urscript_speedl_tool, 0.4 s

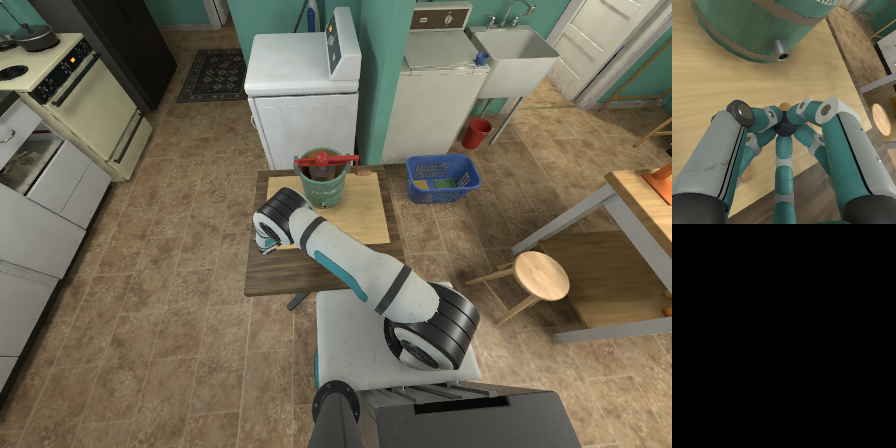R -112 937 552, 57 52 64, 63 23 -75, 19, tips 0 -17 147, 18 -5 145, 11 15 147, -10 14 146, -15 -5 146. Base. Camera 1039, 0 86 51, 100 0 0

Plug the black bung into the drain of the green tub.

speedl(in_tool([0.058, 0.038, 0.075, 0.58, 0.25, -0.27]), a=5)
rq_move(249)
set_thumb([0.000, 0.000, 0.000])
set_index([0.000, 0.000, 0.000])
set_middle([-0.003, 0.001, 0.000])
set_ring([0.000, 0.000, 0.000])
set_little([0.001, 0.003, 0.000])
set_base([0.000, 0.000, 0.000])
